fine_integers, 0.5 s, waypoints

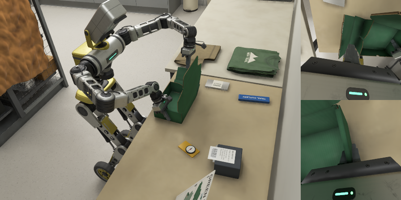R 497 -103 822, 41 1 -91, 2 -100 0, 9. L 482 226 952, 0 -20 -98, 2 -98 20, 0. Base. Camera 1006 -1095 1889, -40 65 -64, 89 45 -10
49686,-10314,82165,-30684,-289,-6633,902,48171,22605,95229,29366,252,-27,0,0,0,0

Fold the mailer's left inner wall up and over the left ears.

49765,-10260,81463,-30639,-220,-6747,620,48086,30880,88773,25710,195,101,0,10,9,3
